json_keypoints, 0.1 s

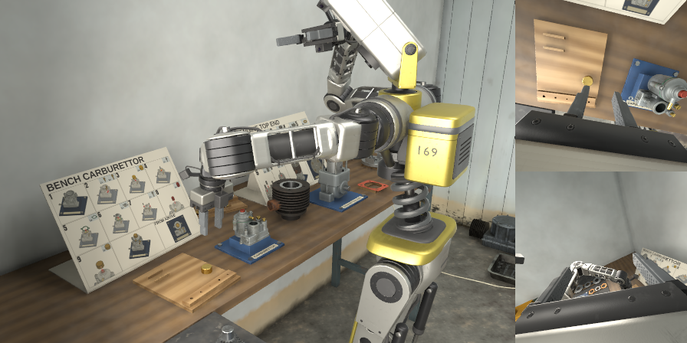R 293 82 1421, 26 96 -7, 95 -27 -15, 110. L 407 313 949, 13 -3 -99, -6 -100 2, 42. Base. Camera -371 1106 1482, 58 -75 -33, -79 -61 -2
{"right": {"points": [261.7, -33.1, 1430.1, 231.7, 100.1, 1431.3, 355.2, 64.6, 1411.5]}, "left": {"points": [391.6, 316.3, 1068.1, 405.2, 282.2, 949.7, 408.9, 343.8, 948.5]}, "base": [0.0, 0.0, 0.000]}

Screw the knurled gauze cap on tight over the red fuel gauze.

{"right": {"points": [262.0, -33.1, 1430.0, 232.1, 100.1, 1431.2, 355.5, 64.5, 1411.4]}, "left": {"points": [396.6, 342.5, 1031.2, 401.2, 310.8, 911.5, 402.2, 372.5, 911.1]}, "base": [0.1, -0.1, 0.000]}
